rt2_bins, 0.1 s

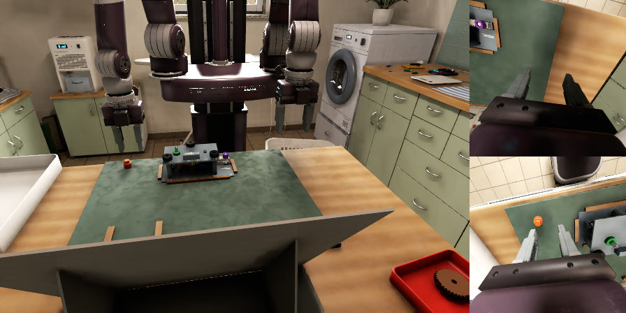R 296 -301 85, 0 1 -100, 0 100 1, 41. L 380 136 148, 0 0 -100, 0 100 0, 65. Base. Camera 1026 -135 444, -86 15 -49, 17 99 1

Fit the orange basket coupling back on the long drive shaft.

0 126 123 123 128 128 128 144 128 128 128 128 128 128 80 128 128 128
